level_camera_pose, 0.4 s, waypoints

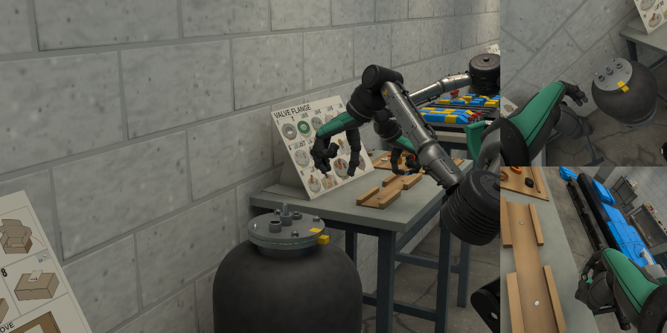R 451 490 1681, 0 100 -1, 98 1 18, 5, tips 18 32 106, 18 60 108, 7 45 63, -10 43 56, -22 42 51. L 180 335 1228, 1 100 0, 81 -1 -59, 44, tips 15 -17 125, 24 -76 125, 6 -77 125, -10 -40 66, -22 -39 60. Base. Camera 567, -1 26 97, 100 3 0
R613622670500600499598501518005t500500500i500500500m500500500r500500500l500500500 L545584557501600500581499441044t500500500i500500500m500500500r500500500l500500500 B500500500

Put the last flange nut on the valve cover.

R615619673501600498562501578000t500504498i501494497l501499501 L545584557501600501581500441044l500500499
